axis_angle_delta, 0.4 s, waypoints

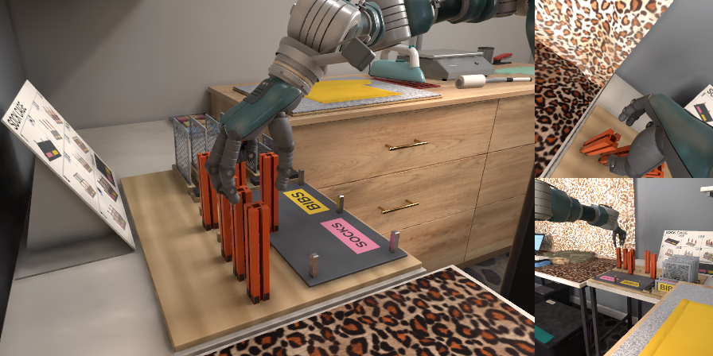R 776 -32 191, -1 0 -100, 99 -12 -1, 54, tips 15 12 124, 24 81 126, 6 82 125, -10 40 66, -22 40 59. Base. Camera 1011 380 401, -48 -79 -39, -85 52 -1

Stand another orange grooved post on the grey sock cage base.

position: 0.1 0.2 -3.2; rotation: -0.51 -0.05 0.86 0.3; gripper: 2.7; thumb: 0.0 1.4 0.0; index: 0.0 -1.5 -0.1; middle: 0.0 -1.5 0.0; ring: 0.0 0.0 0.0; little: 0.0 0.0 0.0
base: 0.1 0.0 0.0
